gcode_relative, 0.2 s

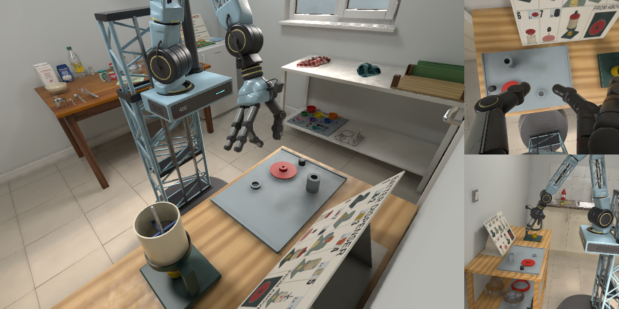R 564 -28 1026, 38 -11 -92, -21 -98 3, 43, tips 0 -34 176, 30 124 157, 0 32 178, -30 123 158. Camera 935 -530 1418, -59 55 -59, 72 69 -7

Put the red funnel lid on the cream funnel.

G91 G1 X-4.8 Y31.7 Z-9.7 A0.4 B0.6 C0.1 S43.0
